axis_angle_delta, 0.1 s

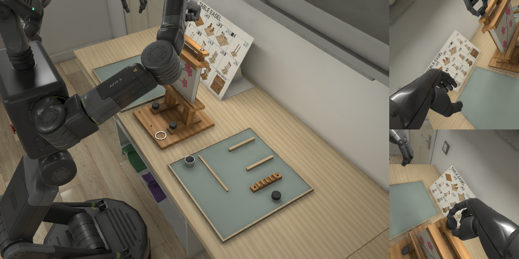R 553 37 1236, -14 4 -99, 84 53 -9, 6, tips 1 32 124, 31 62 125, 7 45 70, -10 42 61, -22 41 57. L 497 344 1191, 0 0 -100, -87 50 0, 37, tips 15 -21 124, 21 -73 125, 4 -73 125, -12 -73 122, -27 -75 109. Base. Camera -40 -1010 1887, 37 61 -70, 85 -53 0

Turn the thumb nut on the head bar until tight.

right position: 0.0 0.0 0.0; gripper: 0.0; thumb: 1.1 0.5 -0.1; index: -0.8 -0.6 -0.2; middle: 0.0 0.0 -0.1; little: 0.0 0.0 0.0
left position: 0.0 0.0 0.0; gripper: 3.7; thumb: 0.0 0.0 0.0; index: 0.0 0.1 0.0; middle: 0.0 0.0 0.0; ring: 0.0 0.0 0.0; little: 0.0 0.0 0.0
base: 0.0 0.0 0.0
